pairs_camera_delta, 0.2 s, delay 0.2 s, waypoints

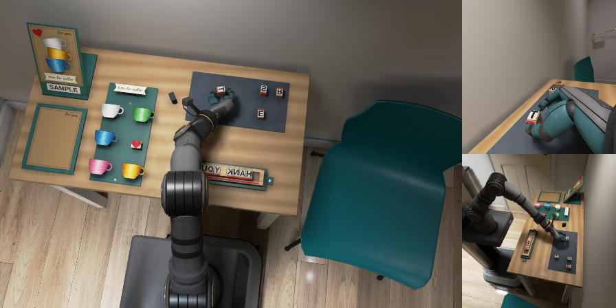R -29 -185 1302, -12 -66 74, 99 -13 4, 12, tips 13 22 104, 13 55 105, 6 37 58. Base. Camera 2068, 1 -25 -97

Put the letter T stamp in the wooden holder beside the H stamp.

position x=+9 y=+11 z=-27 rotation rx=+0.0 ry=-1.8 rz=-7.4 grip=-12 thumb thumb_x=+1 thumb_y=+13 thumb_z=-4 index index_x=+1 index_y=-12 index_z=-4 middle middle_x=+0 middle_y=+0 middle_z=-1 | base forward=+0 left=+0 turn_left=+0.0
